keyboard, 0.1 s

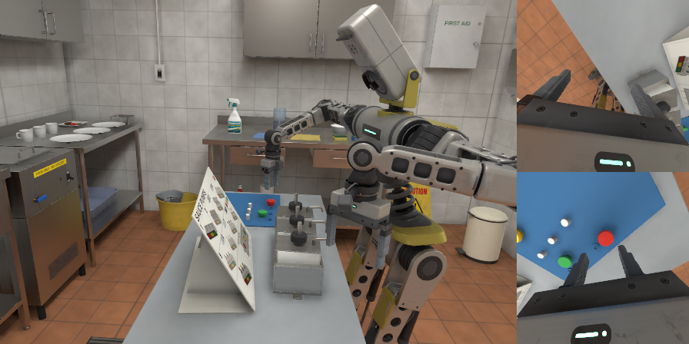R 69 506 1505, -1 100 -1, 57 1 82, 54. L 211 375 696, -1 100 0, -67 0 74, 110. Base. Camera 607, 1 29 96, 100 -2 0

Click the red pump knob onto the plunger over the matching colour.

R> w1
